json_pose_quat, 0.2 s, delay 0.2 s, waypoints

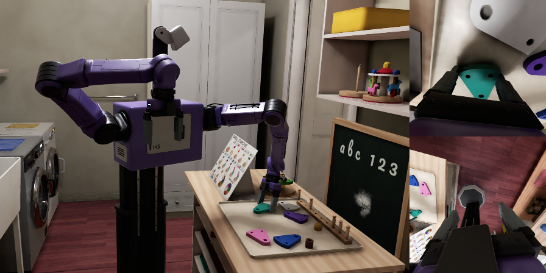R 386 -175 1259, 0 0 -100, 0 -100 0, 94. L 198 503 824, -3 -19 -98, 99 -15 0, 82. Base. Camera 1365 -740 1505, -79 58 -21, 59 81 3
{"right": {"position": [0.386, -0.175, 1.259], "rotation": [0.000, 1.000, 0.001, 0.000], "gripper": 0.094}, "left": {"position": [0.198, 0.503, 0.824], "rotation": [0.064, 0.754, 0.650, -0.074], "gripper": 0.082}, "base": [0.000, 0.000, 0.000]}

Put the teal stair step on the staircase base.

{"right": {"position": [0.386, -0.175, 1.258]}, "left": {"position": [0.164, 0.599, 0.923], "rotation": [0.042, 0.899, 0.428, -0.083], "gripper": 0.072}, "base": [0.000, 0.000, 0.001]}
